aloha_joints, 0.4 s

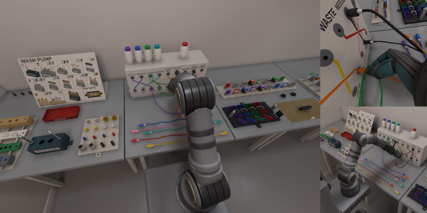R joints -8 34 -11 100 127 -21 -4, 616 -74 83, 79 17 -59, -18 -85 -49, 0, tips 13 31 104, 14 47 105, 5 37 57. Torso joints 569. Base. Head -10 51. Camera 15 146 675, 62 -11 -78, -17 -98 0
[-0.131, 0.593, -0.189, 1.752, 2.216, -0.360, -0.077, 0.00, 0.013, 0.031, 0.104, 0.014, 0.047, 0.105, 0.005, 0.037, 0.057, 0.569, 0.000, 0.000, 0.000, -0.174, 0.889]

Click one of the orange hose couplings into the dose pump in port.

[0.250, 0.412, 0.133, 1.874, 2.454, -0.404, -0.727, 0.16, 0.012, 0.024, 0.105, 0.012, 0.060, 0.106, 0.005, 0.037, 0.063, 0.569, 0.000, 0.000, 0.000, -0.175, 0.889]
